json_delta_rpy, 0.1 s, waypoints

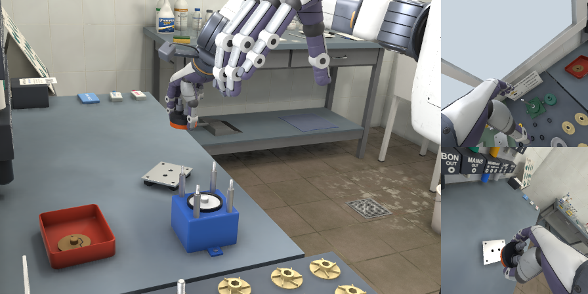R 496 -374 172, 0 -2 -100, 15 -99 2, 51, tips 15 13 124, 24 78 125, 7 80 125, -10 43 56, -22 42 51. L 572 116 391, 0 0 -100, -100 0 0, 96, tips 15 12 123, 21 -106 124, 4 -106 125, -13 -107 122, -28 -104 102. Base. Camera 819 528 505, -39 -84 -38, -92 39 6

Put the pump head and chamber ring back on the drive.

{"right": {"position": {"x": 8.5, "y": 59.1, "z": -3.9}, "rotation": {"roll": 0.4, "pitch": 0.3, "yaw": -3.5}, "grip": 0.38, "thumb": {"thumb_x": 1.6, "thumb_y": 15.7, "thumb_z": -2.0}, "index": {"index_x": -0.7, "index_y": -8.7, "index_z": -0.9}, "middle": {"middle_x": 0.0, "middle_y": -8.3, "middle_z": -1.5}, "ring": {"ring_x": -0.1, "ring_y": 0.2, "ring_z": -0.1}, "little": {"little_x": 0.4, "little_y": 0.0, "little_z": -0.1}}, "left": {"position": {"x": 0.6, "y": 0.3, "z": 0.4}, "rotation": {"roll": -0.1, "pitch": 0.0, "yaw": 0.0}}, "base": {"forward": 0.0, "left": -0.2, "turn_left": 0.0}}
